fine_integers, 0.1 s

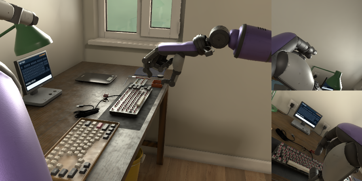R 539 -699 141, 39 -1 -92, 91 -12 39, 25, tips 28 46 196, 36 119 198, 5 76 130, -17 71 116, -37 68 105. L 751 84 503, 11 -97 -19, -98 -8 -16, 168, tips 26 18 216, 37 -182 218, 7 -183 219, -22 -184 213, -49 -181 180. Camera 324 543 547, 23 -91 -34, -97 -25 3
53871,-69866,14133,21269,18819,4267,2512,2829,4604,19551,3577,11856,19822,451,7617,13037,-1721,7051,11610,-3704,6833,10465,75115,8402,50341,13600,-14230,12953,16800,2628,1847,21621,3687,-18233,21832,696,-18292,21925,-2194,-18395,21275,-4911,-18074,18003

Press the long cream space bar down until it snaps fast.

53288,-69841,14397,21253,18812,4360,2505,2827,4622,19549,3459,11788,19749,447,7632,13048,-1722,7039,11515,-3672,6849,10418,75170,8396,50284,13647,-14218,12980,16800,2625,1847,21621,3688,-18233,21832,696,-18292,21925,-2195,-18395,21275,-4912,-18073,18003
